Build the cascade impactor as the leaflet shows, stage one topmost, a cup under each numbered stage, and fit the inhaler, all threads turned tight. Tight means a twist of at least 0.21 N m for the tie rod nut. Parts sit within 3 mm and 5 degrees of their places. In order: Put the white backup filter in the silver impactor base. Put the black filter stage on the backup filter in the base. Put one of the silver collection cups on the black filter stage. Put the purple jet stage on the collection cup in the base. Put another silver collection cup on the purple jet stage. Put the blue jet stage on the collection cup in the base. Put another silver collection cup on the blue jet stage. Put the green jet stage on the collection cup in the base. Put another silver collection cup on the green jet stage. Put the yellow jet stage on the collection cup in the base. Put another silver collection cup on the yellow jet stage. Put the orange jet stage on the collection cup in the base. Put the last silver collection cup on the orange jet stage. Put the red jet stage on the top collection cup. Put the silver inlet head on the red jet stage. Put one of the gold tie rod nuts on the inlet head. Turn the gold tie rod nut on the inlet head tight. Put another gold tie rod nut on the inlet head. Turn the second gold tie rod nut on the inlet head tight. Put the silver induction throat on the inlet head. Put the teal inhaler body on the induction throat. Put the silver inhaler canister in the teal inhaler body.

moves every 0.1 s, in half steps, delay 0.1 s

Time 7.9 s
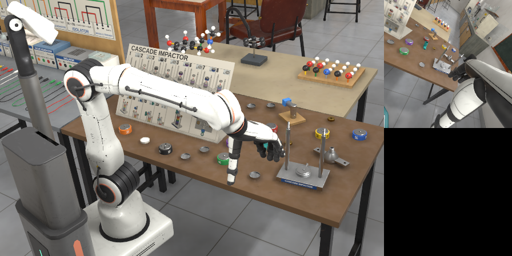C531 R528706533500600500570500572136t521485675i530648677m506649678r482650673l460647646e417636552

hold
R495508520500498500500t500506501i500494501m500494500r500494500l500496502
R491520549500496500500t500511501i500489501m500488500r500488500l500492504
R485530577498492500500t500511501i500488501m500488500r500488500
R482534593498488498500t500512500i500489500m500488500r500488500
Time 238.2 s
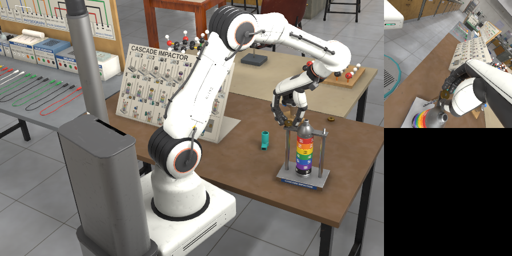C531 R571711604502600501413501550025t522543676i534589678m509590678r486557593l469555584e521604542

R498500496498554502500t501510498i499493499m500495499r500500496l501501496
R498498496500584500500t501511497i499493498m500495498
R498496496500592500500r500500496l501501496
R498498496502592500500t503510498i499493498r500500496l501501497
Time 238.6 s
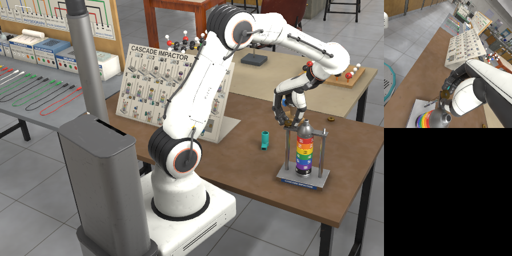C531 R571712604500600499441501581020t520545676i534588678m509587677r486557589l470556580e514597535

R496498496502594498500r500501496l501501497
R496496496502592496500r500501496l500501497
R496498498502586496500r500501496l500501497
R496498498502576496500t503509497i499494498r499501496l500501497
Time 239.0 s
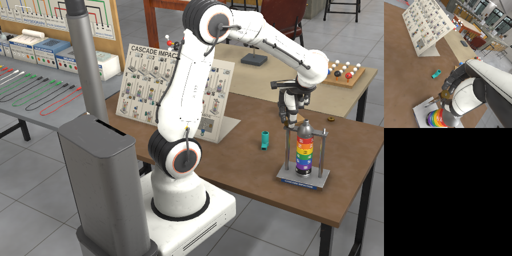C531 R570712604499600499507501600020t520545676i534587678m509586677r486558585l470558577e498590527

R496496498500562496500t503508498m500498499r499501496l500501497
R496498498500550498500t503507499i499495499
R496498498500538498500t501503500i499498500m500499500r501500500l500500499
R496496500500524496500t500499500i499500500m500499500r501500502l500499502
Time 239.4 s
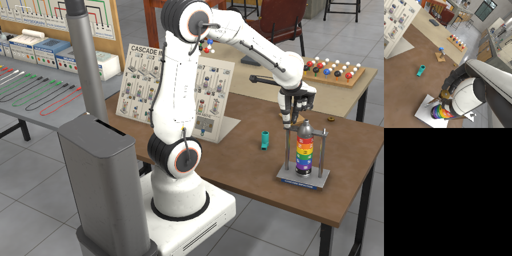C531 R570712603499600500549500587021t520545676i534588678m509587677r486559581l469559573e489588523

R498498500500512498500i500501500m500501500
Rt500498500m500501500
Rt501498500i500502500m500502500
R498498498t501497500i500503500m500503500
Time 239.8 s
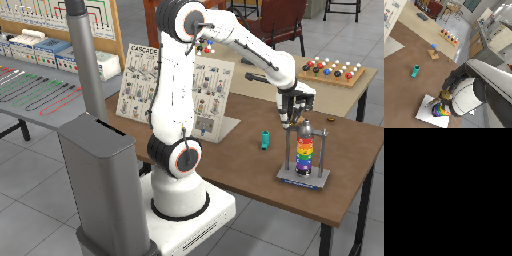C531 R570712604500600500556500583024t520543676i534589679m509588677r487558583l469558575e488588523

hold
Ri500502500m500502500r499499503l501500502
R500500498500486500500r500497504l500499502
R500500498500468500500m500501500r500497505l501497505
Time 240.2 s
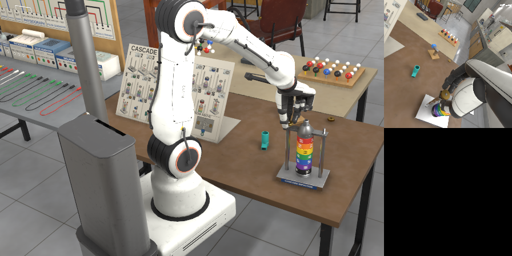C531 R570711603500600500554500584029t520541676i534592679m509591677r486558584l469558576e489588523

R502498498500454500500r500498504l501497505
R502498500500444500500t501500500m500501500
R502498500500434500500r500500503l500500503
R500500498500424502500l500500502
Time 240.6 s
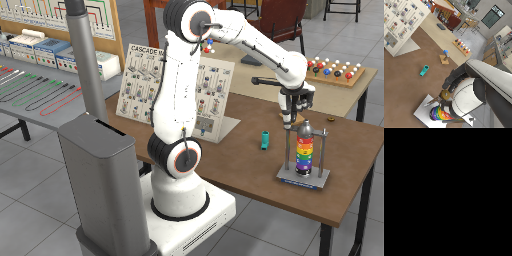C531 R570711603501600499519500598030t521541676i534592679m509592677r486555589l470555581e497590526

R500500498500414502500r500501502l500500502
R502500500500406502500r499501502l500501502
R502500498500406504500t500501500i500496499m500499500r499502503
R502500498498408504500t500504500i500495499m500496500
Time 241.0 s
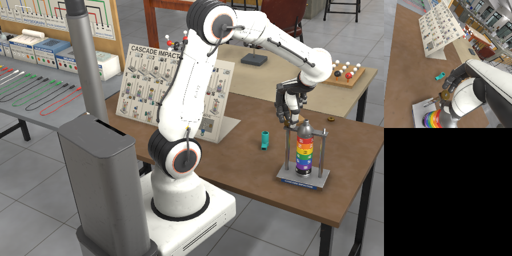C531 R570711604502600500447501585030t521541676i534592678m509592677r486556593l469555584e512596534

R502500500498410504500r500501501
R500500500498434504500t500504500m500496500
R500502500498470504500t500501500m500501500r500500499
R498500498498518502500t500505498i499497499m500500499r500500496l501500497
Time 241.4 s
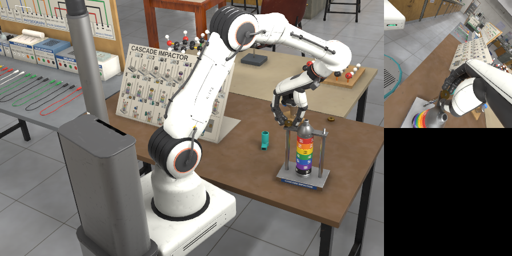C531 R571711604501600501414501552023t521544677i534589678m509588678r486557594l469556585e521604542

R498500498498564502500t501509497i499495498m500498498l501501496
R498498496500586500500r500500496
R496496496502590500500t503509498i499495499m500496499r500500496l501501496
R496496496502594498500r500500496
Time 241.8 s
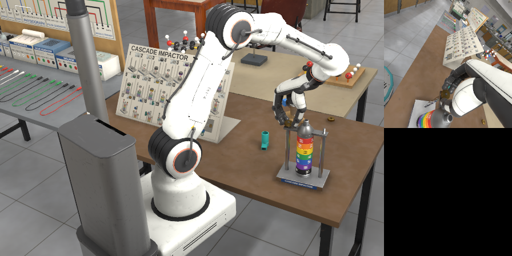C531 R571712604500600499446501584021t520545676i534588677m509588676r486557590l470557581e512596534

R496496498502592498500r500501496l501501497
R496496498502588496500r500501496l500501497
R496496498502586496500
R496496498502572496500r500501496l500501497
